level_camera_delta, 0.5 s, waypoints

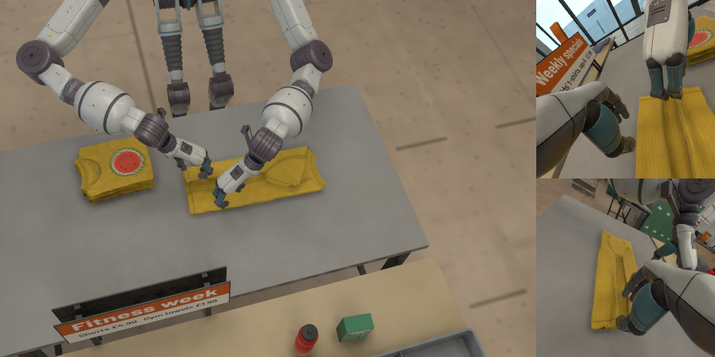R -128 1706 1001, -1 100 1, 98 1 -19, 42, tips 21 27 153, 30 89 154, 6 89 154. L 2 1698 905, 1 100 2, 77 -2 64, 42, tips 21 -27 153, 30 -89 155, 6 -89 154. Base. Camera 1795, 6 87 49, 100 -7 0

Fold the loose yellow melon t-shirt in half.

R491527531497451498501t500500500i500500500m500500500 L409540495499543501499t500500500i500501500m500501500 B500500500
